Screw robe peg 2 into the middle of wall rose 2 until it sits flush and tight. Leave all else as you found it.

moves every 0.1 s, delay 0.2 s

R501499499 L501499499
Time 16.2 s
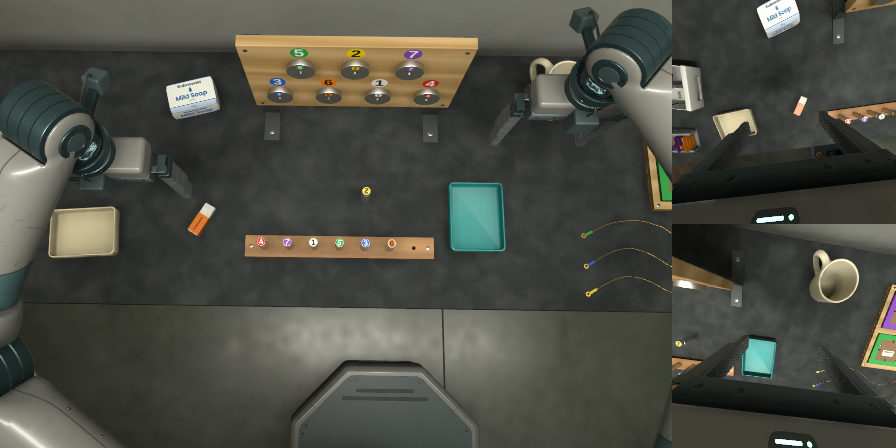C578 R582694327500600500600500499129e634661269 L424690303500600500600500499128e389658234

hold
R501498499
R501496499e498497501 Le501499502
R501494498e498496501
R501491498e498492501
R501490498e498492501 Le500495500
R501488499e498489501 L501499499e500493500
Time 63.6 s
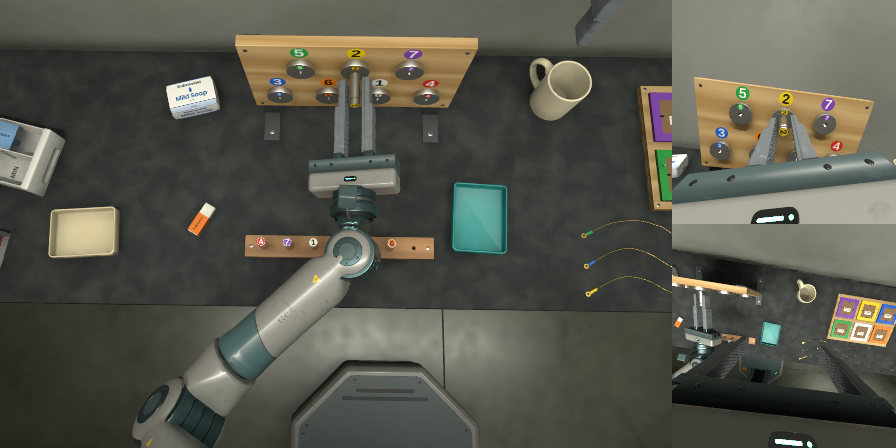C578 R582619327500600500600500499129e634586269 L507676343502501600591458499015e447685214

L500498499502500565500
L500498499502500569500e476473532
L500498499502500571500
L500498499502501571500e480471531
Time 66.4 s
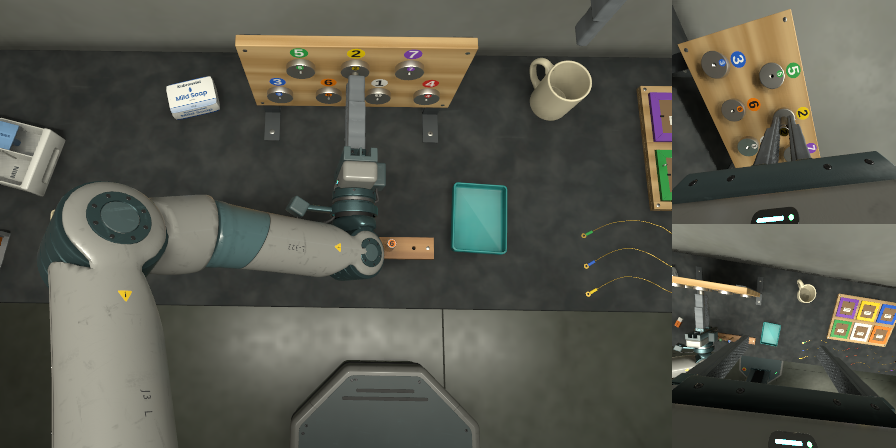C578 R582619327500600500600500499129e634586269 L507676343502500600533405499015e445616271

hold
hold
hold
L499499498500499479510
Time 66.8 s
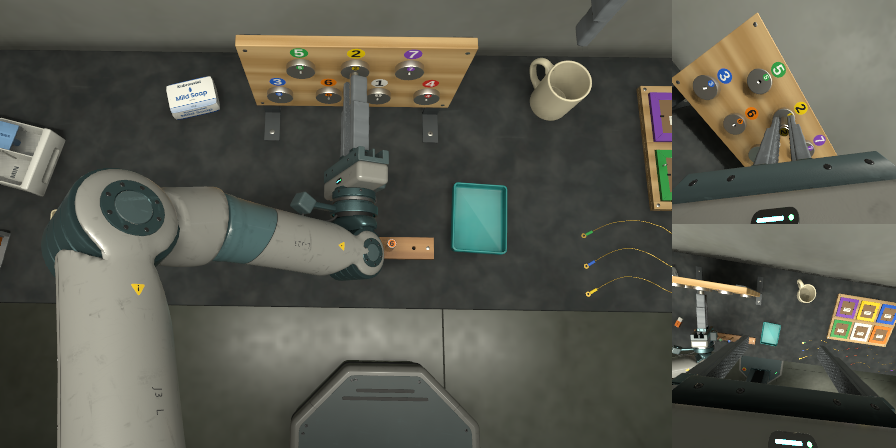C578 R582619327500600500600500499129e634586269 L507676343502500600539408499015e446616271

L500499498499499459500e485521490
L500499498499500440500
L500498499499500433500
L499498499500500431500e478535479
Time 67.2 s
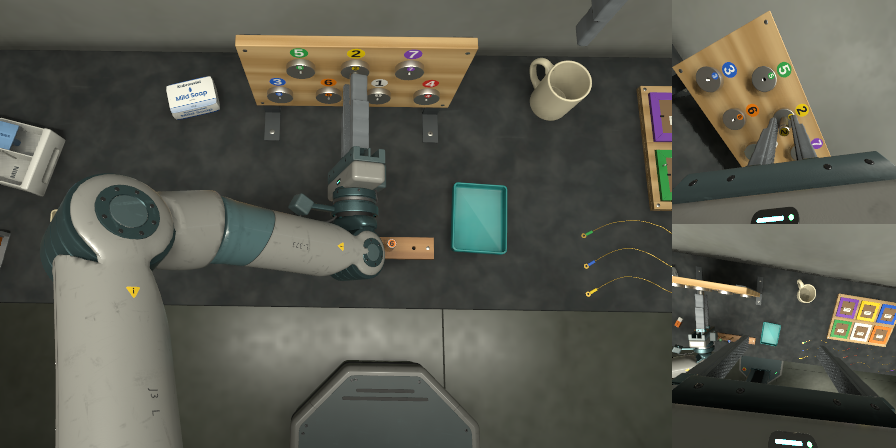C578 R583619327500600500600500499129e634587269 L507676343501501600513401500025e442621268

L499498499500500430500
L500499499500500430500
L500499498500500430500e486534477
L499499499500500430500
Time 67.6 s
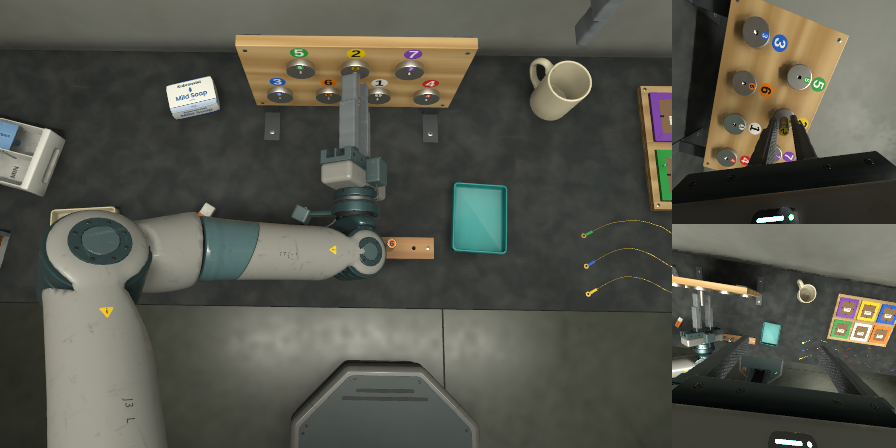C578 R582619327500600500600500499129e634586269 L507676343501501600437422501025e434633261

L500498498500500430500
L500499499500500430500e493531477
L500499498500500430500
L500499499500500430500
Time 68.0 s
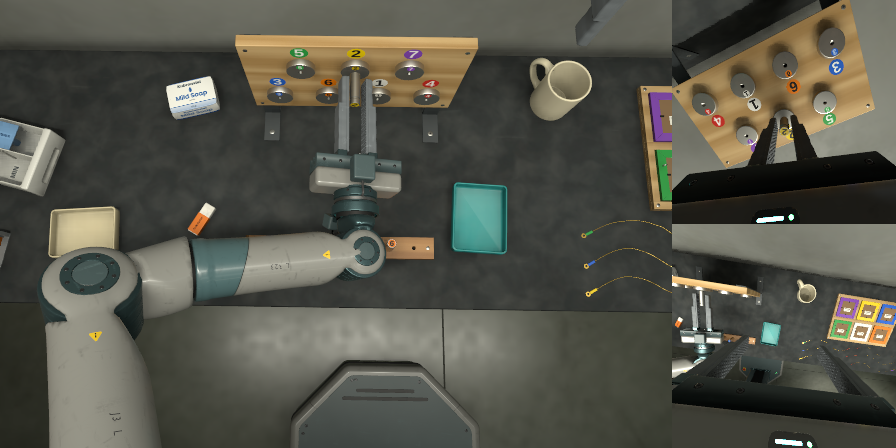C578 R582619327500600500600500499129e634586269 L507676343501501600400493501025e431644253

L500499498499500430500e498530477
L500499499499500430500
L500498499500500430500e502527478
L500499499500500430500
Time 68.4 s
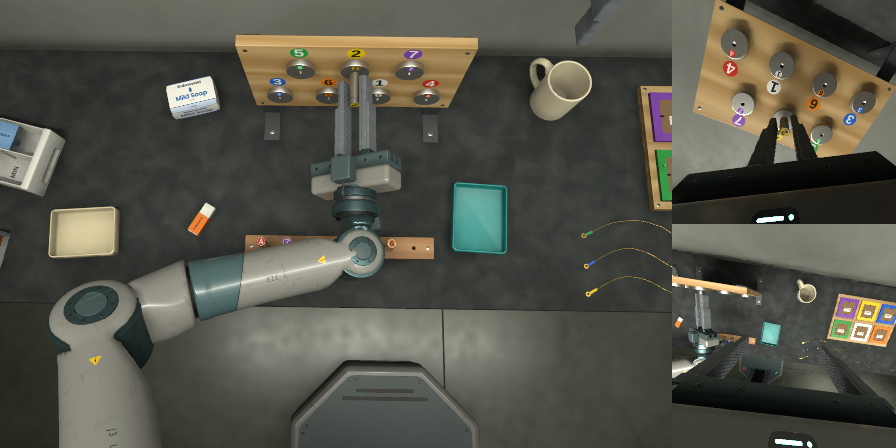C578 R582619327500600500600500499129e634587269 L507676343501501600427568500025e430654245

L500499498500500430500
L500499498499500430500e509528475
L500499498499500430500
L500498499499500430500e512526476
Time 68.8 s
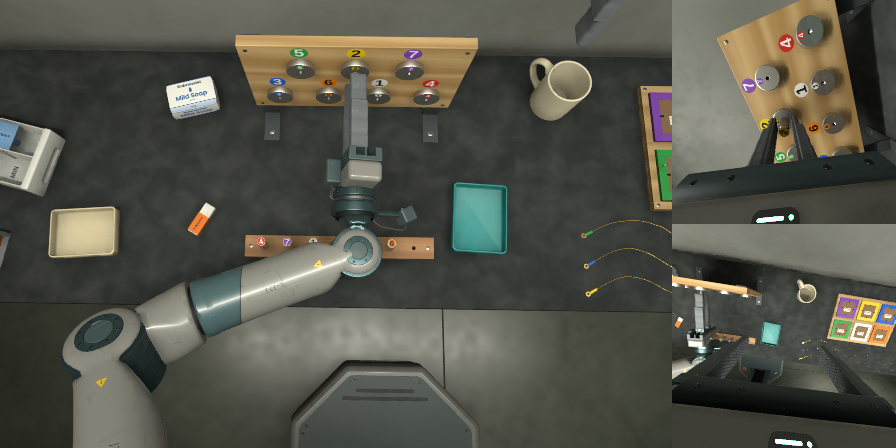C578 R582619327500600500600500499129e634586269 L507676343501500600500600500025e432664236

L500499499499500430500
L500499499499500429500e517527475
L500499498499500429500
L499499498499499430500e523526474
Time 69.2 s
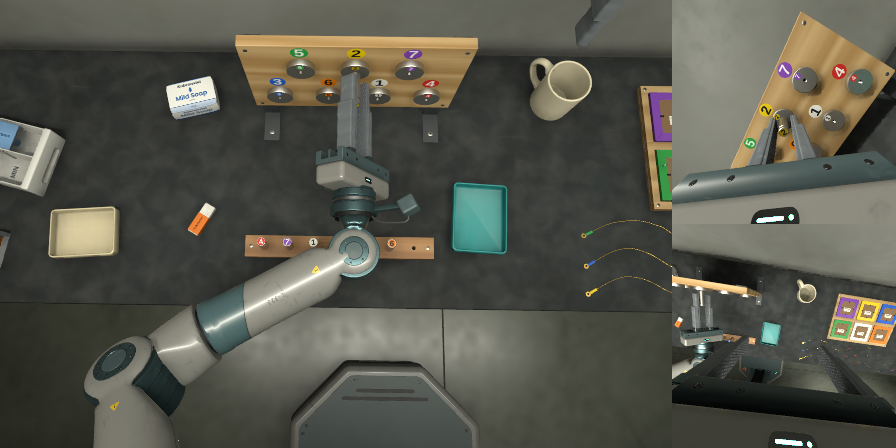C578 R582619327500600500600500499129e634586269 L507676343502501600573568498025e436674227

L499499498499499430500
L500498499499499432500e528523474
L500499499500500441475
L500499499501500477500
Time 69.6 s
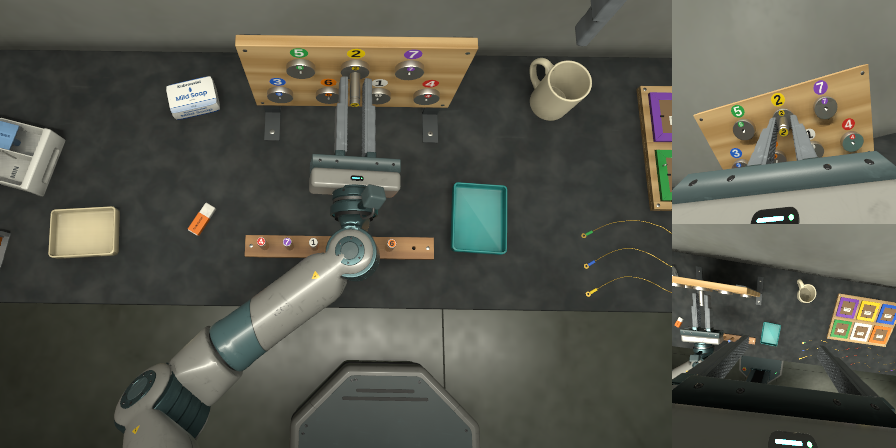C578 R582619327500600500600500499129e634586269 L507676343501501600600493499025e444683218

L499499498501500518500e492493510
L500499498501500551500
L500499498502500565500e473475530
L500499498502500569500
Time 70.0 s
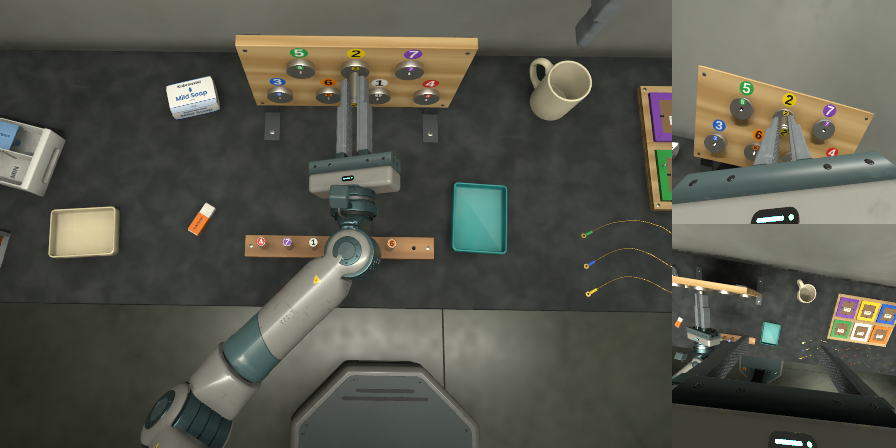C578 R582619327500600500600500499129e634586269 L507676343501500600598481499015e444683218

L500499498502500570500e478471532
L500499498501501570500
L500499498501501570500
L500499498501501570500e487471529
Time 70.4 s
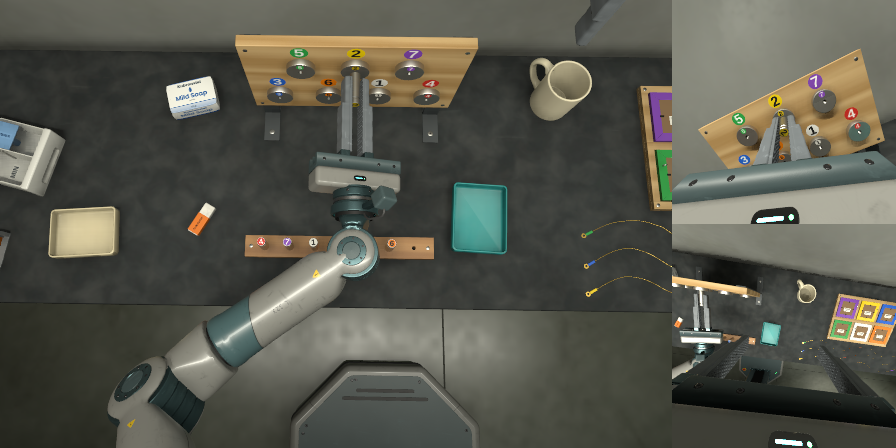C578 R582619327500600500600500499129e634586269 L507676344501500600587549499015e436674227

L500499498501501570500
L500499498501501570500e490469529
L500499498501501570500
L500499498501501570500e495470528
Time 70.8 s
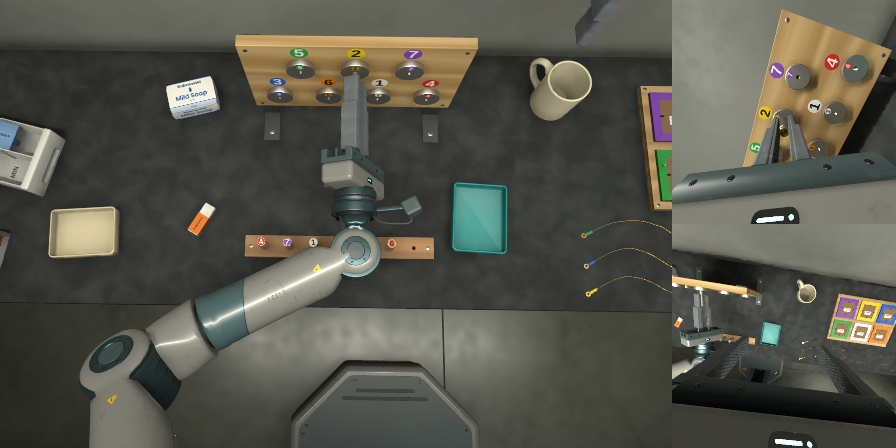C578 R582619327500600500600500499129e634586269 L507676344501500600524597500015e432664236

L500499498501501570500
L500499498501500570500e499469527
L500499498501500570500
L500499498501500570500
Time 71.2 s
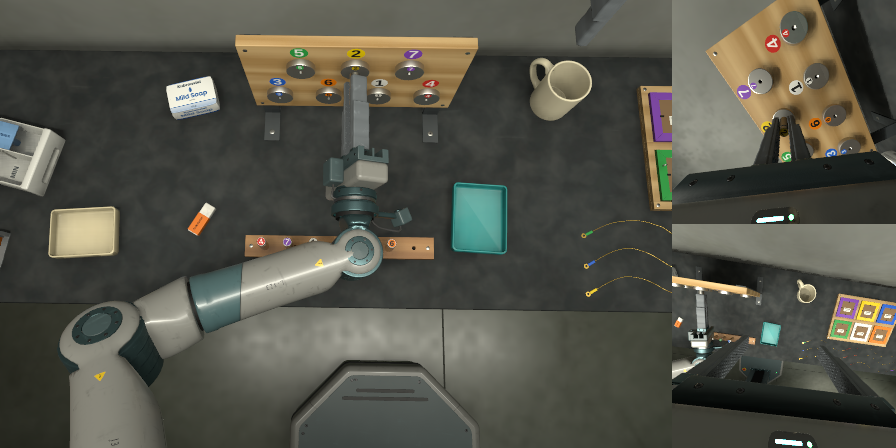C578 R582619327500600500600500499129e634586269 L507676344501500600445584501015e430655245

L500499498501500570500e504468525
L500499498501500570500
L500499498501500570500
L500499498501500570500e511467524
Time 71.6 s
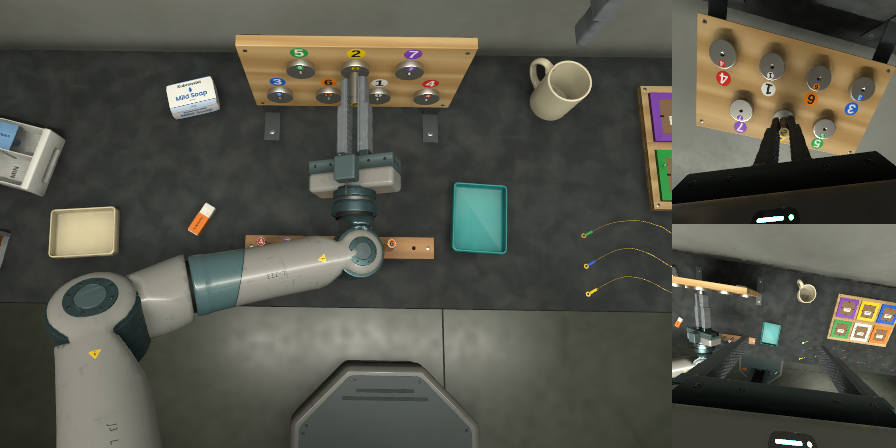C578 R582619327500600500600500499129e634586269 L507676344501500600402517501015e431644253

L500499498501500570500
L500499498501500570500
L500499498501500570500e518466523
L500499498501500569500
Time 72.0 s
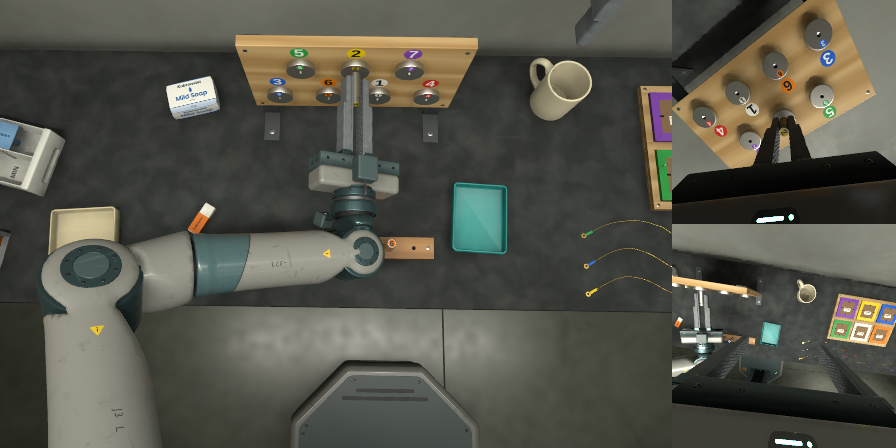C578 R582619327500600500600500499129e634586269 L507676344501500600420440501015e434633261

L500499498501500569500
L500499498501500567500e527466521
L500499498501500562500
L500499498501500543500
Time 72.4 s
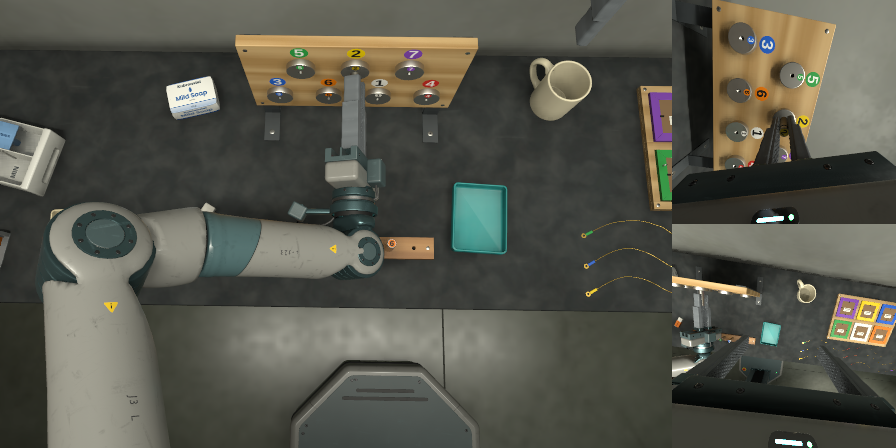C578 R582619327500600500600500499129e635586269 L507676344502500600498400500015e441622268

L500499498500500523500
hold
hold
hold
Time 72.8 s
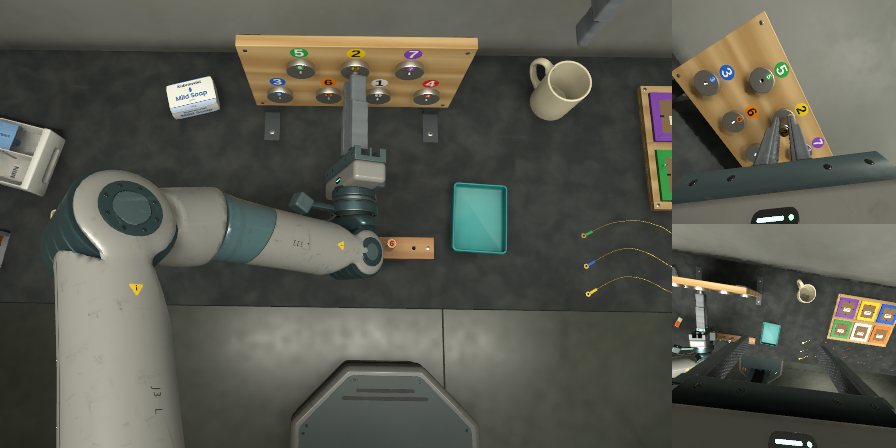C578 R583619327500600500600500499129e634586269 L507676344502500600536407499015e446615271

hold
L500499498500499479510
L500499498499499458500
L500499498499500440500
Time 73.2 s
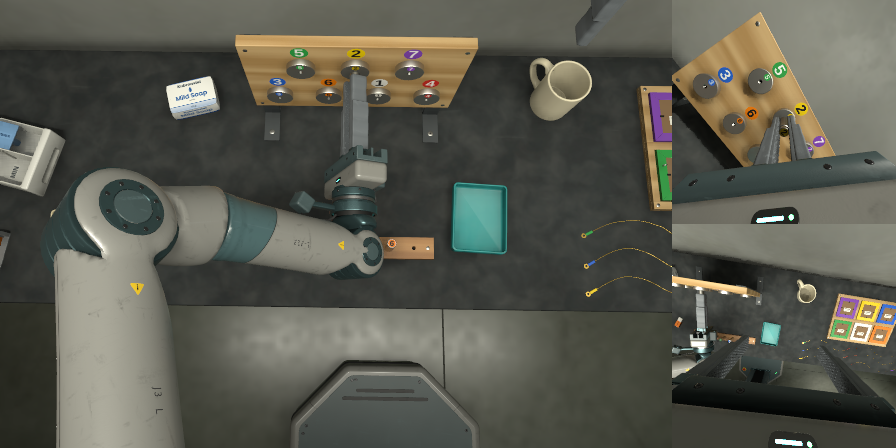C578 R582619327500600500600500499129e634586269 L507676344502500600536407499015e446616271

L499498499499500433500e476533481
L499498499500500431500
L500498499500500431500
L500499499500500431500e484535478
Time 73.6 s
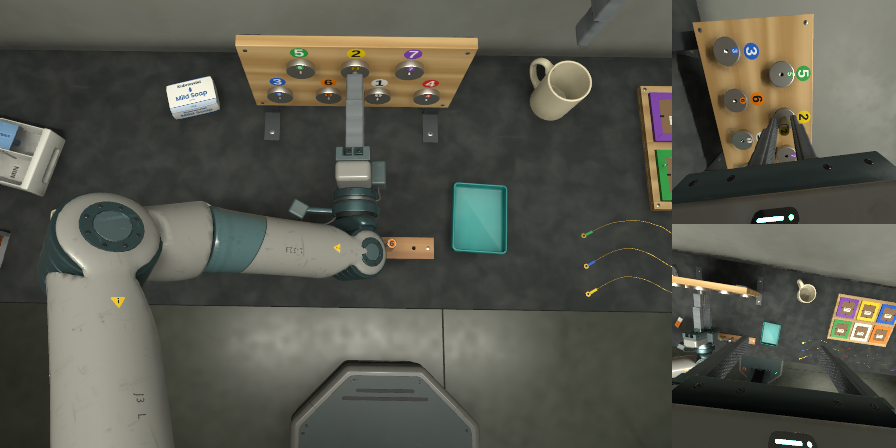C578 R582619327500600500600500499129e634586269 L507676343501501600471404501025e438627265

L500499499500501431500
L500498499500500431500
L500498499500500431500e491532477
L500498499500500431500
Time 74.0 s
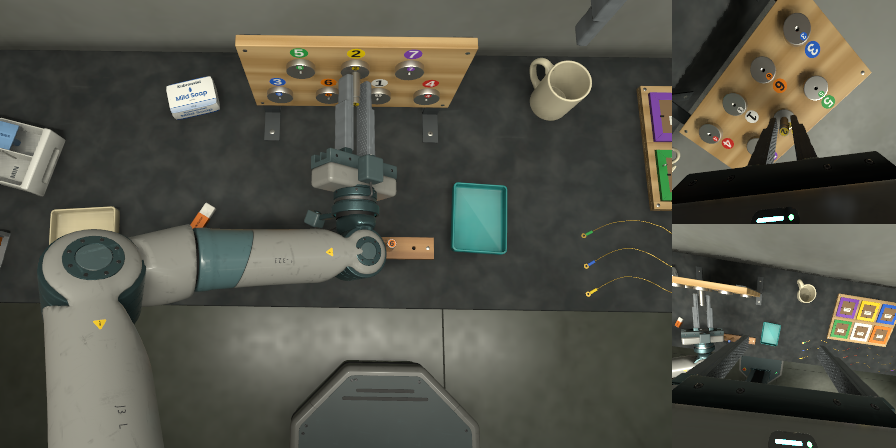C578 R582619327500600500600500499129e634586269 L507676344501501600411455501025e432639257

L500499499500500431500e496529478
L500499498499500431500
L500499498499500431500
L499499498499500431500e501529477
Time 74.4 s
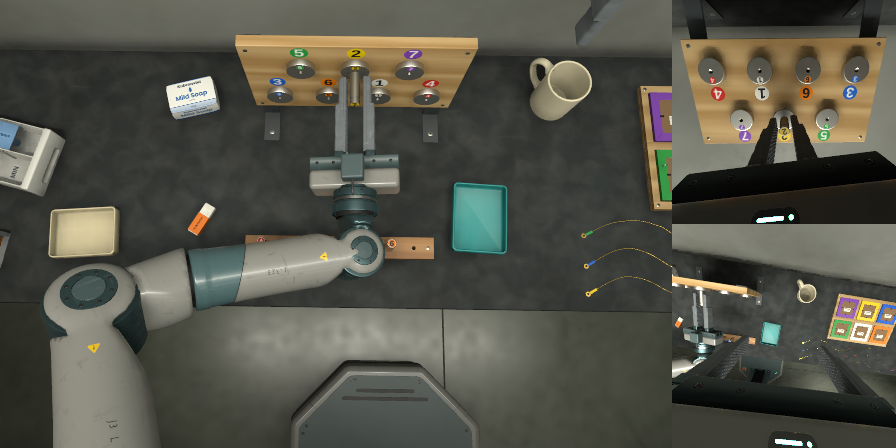C578 R582619327500600500600500499129e634586269 L507676344501501600406533501025e430649249

L499499499500500431500
L500499499500500431500e505527478
L500499499500500430500
L500499498499500430500
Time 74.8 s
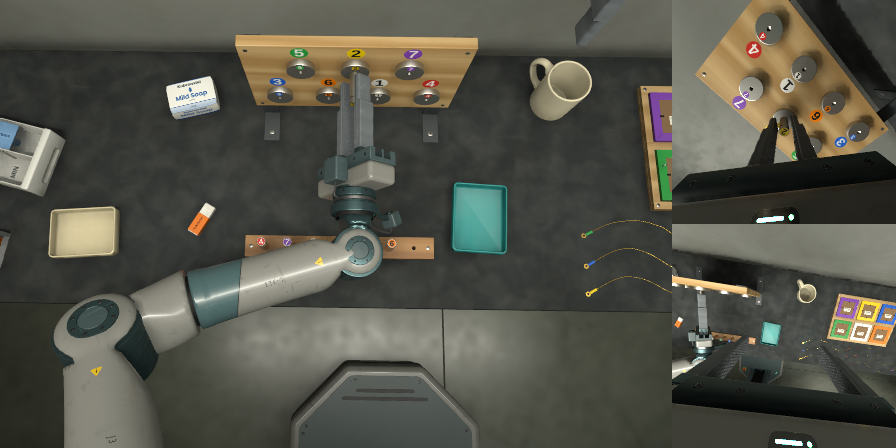C578 R582619327500600500600500499129e634586269 L507676344501501600459591500025e430659241

L500499498499500431500e511528476
L500499498499500431500
L500498499499500431500e515526477
L500499499499500431500
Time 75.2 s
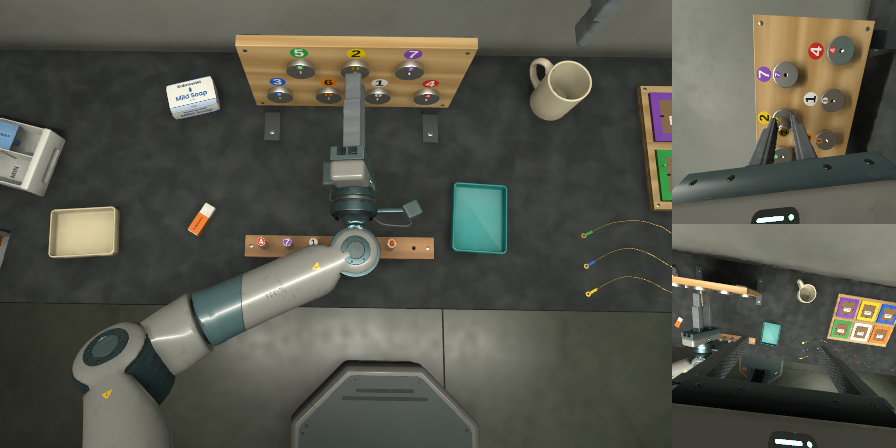C578 R582619327500600500600500499129e634586269 L507676344502500600538593499025e433669232

L500498499499499431500e520526475
L500499498499499431500
L500499498499499431500e525524474
L500499498499500433500
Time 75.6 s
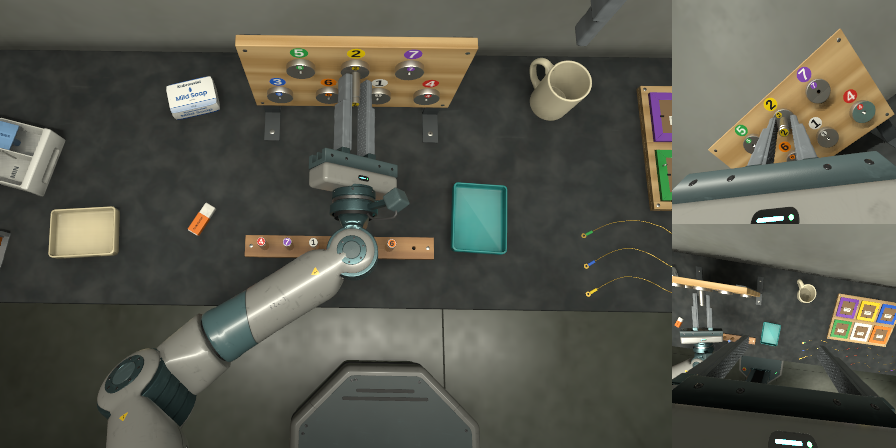C578 R582619327500600500600500499129e634586269 L507676344501501600596527498025e439678223

L499499499500500442475
L499499499500500477500e510508492
L500499499501500517500
L500499499501500550500e478480524
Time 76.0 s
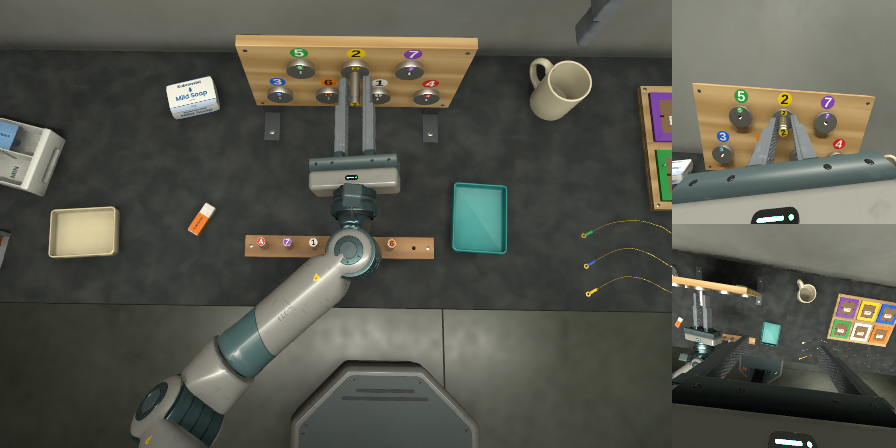C578 R582619327500600500600500499129e634586269 L507676344501500600593464499015e447685215

L500499499502500564500
L500499499502500569500e476472531
L500499499502500570500
L500499499502501570500e480471531
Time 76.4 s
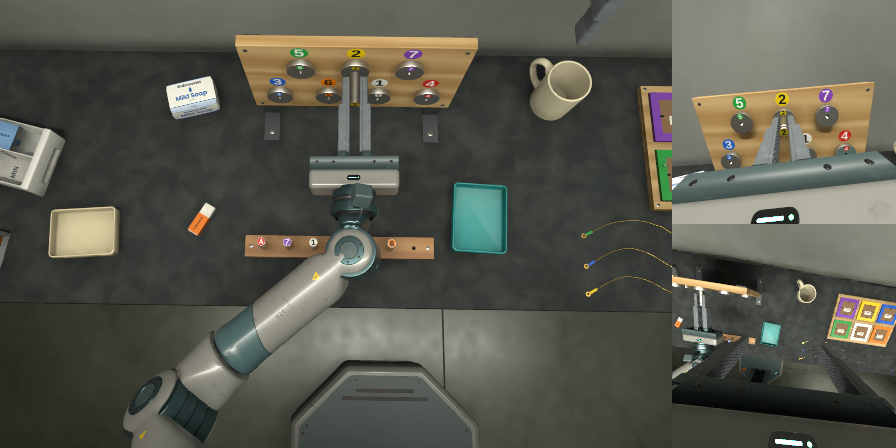C578 R582619327500600500600500499129e634586269 L507676344501500600599514499015e440678223

L500499499502501570500
L500499499501501569500e486471529
L500499499501501569500
L500499499501501569500e490470528
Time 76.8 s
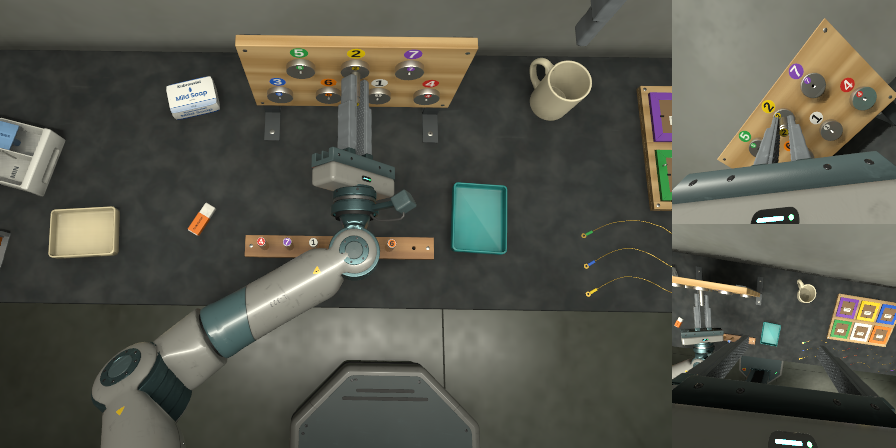C578 R582619327500600500600500499129e634586269 L507676344501500600558581499015e434669232

L500499499501501569500
L500499499501501569500e494469528
L500499499501501569500
L500499499501501569500e498468527
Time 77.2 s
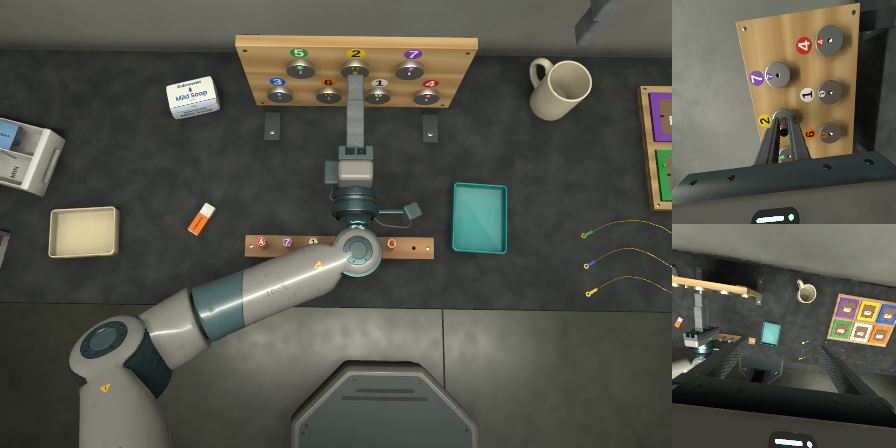C578 R582619327500600500600500499129e634586269 L507676344501500600482598500015e431660240

L500499499501501569500
L500499499501500569500
L500499499501500569500e504468525
L500499499501500569500
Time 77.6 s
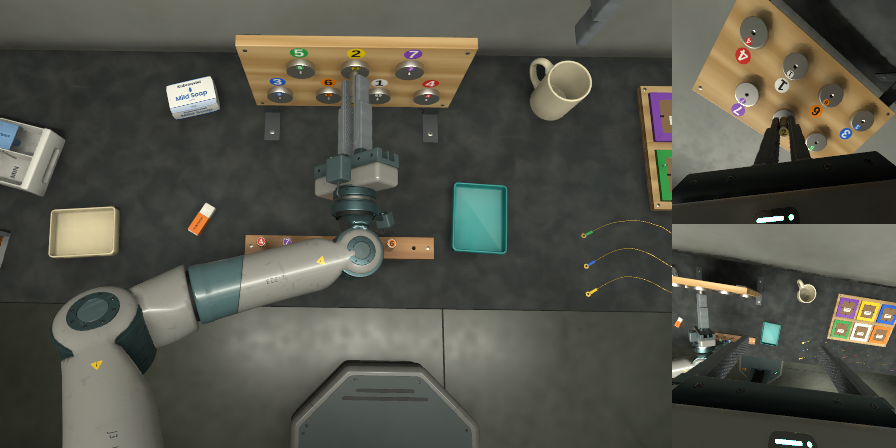C578 R582619327500600500600500499129e634586269 L507676344501500600411546501015e430650249

L500499499500500569500
L500499499501500569500e510467524
L500499499501500569500
L500499499501500569500
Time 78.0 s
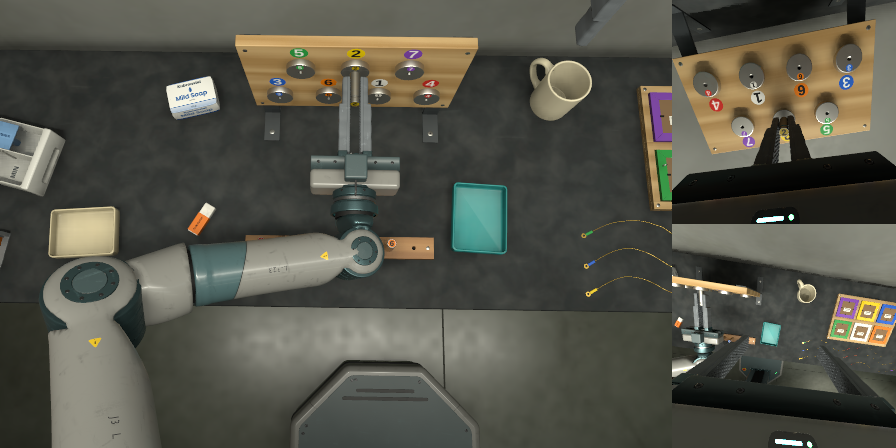C578 R582619327500600500600500499129e634586269 L507676344501499600405468501015e432639257

L500499499501500569500e518466523
L500499499501500569500
L500499499501499569500
L500499499501499567500e527466521
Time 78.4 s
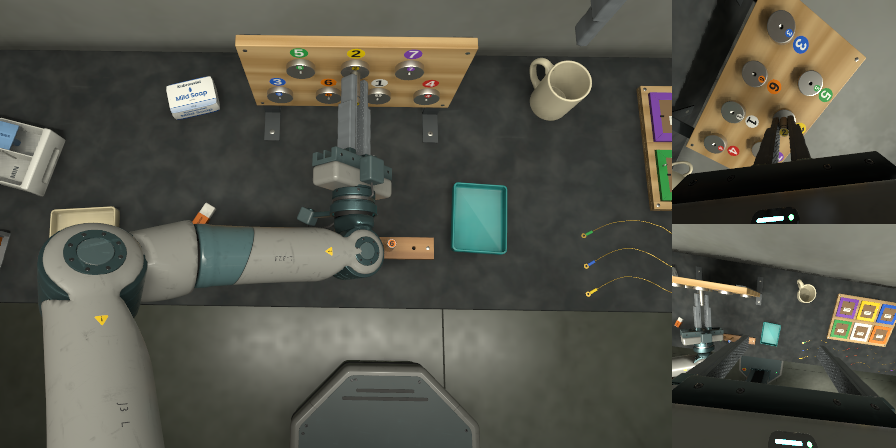C578 R582619327500600500600500499129e634586269 L507676344502500600449414500015e437628264

L500499499501499561500
L500499499501499542500
L500499499500499522500
L500499499500500507500
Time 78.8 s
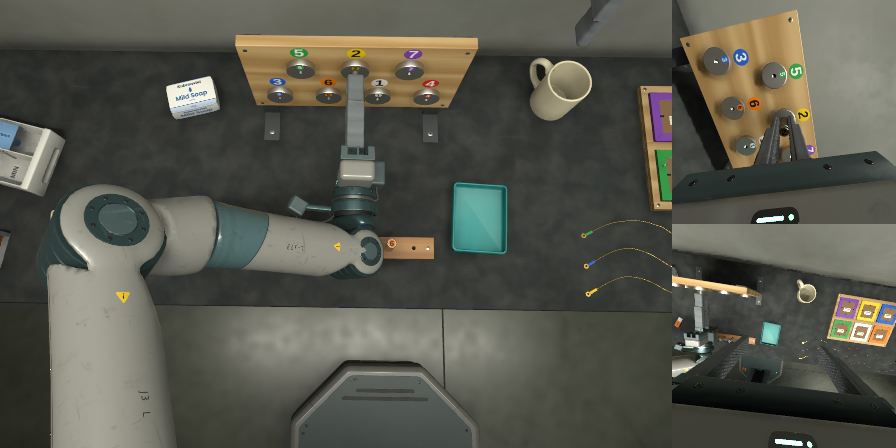C578 R582619327500600500600500499129e634586269 L507676344502500600527404499015e445617270

hold
hold
hold
L500499498500500479510
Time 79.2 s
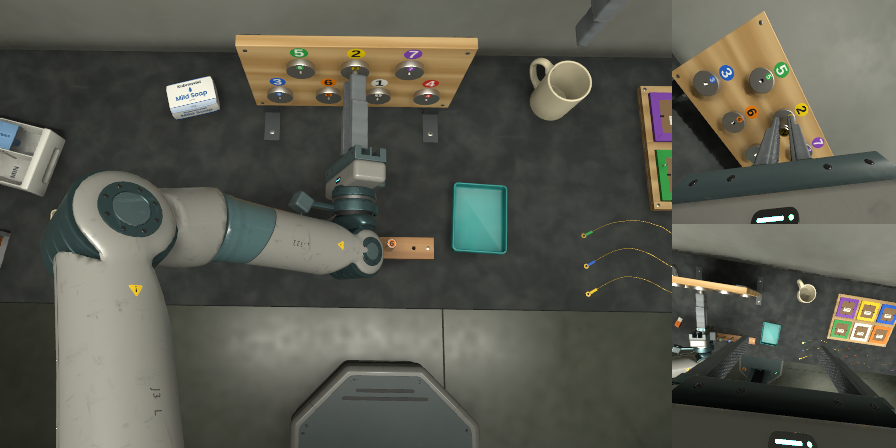C578 R582619327500600500600500499129e634586269 L507676344502500600533406499015e446616271

L500499498499500458500
L500499499499500439500
L499498499499500432500e478534481
L499499499499500430500
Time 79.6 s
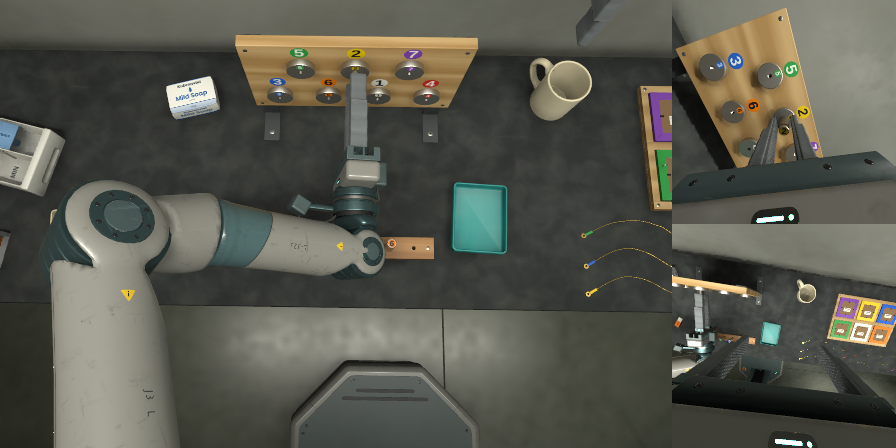C578 R583619327500600500600500499129e634586269 L507676344501500600497400500025e441622268

L499498498499500429500
L499499499499500429500e484536477
L500499498500500429500
L500499499500500429500e491534477
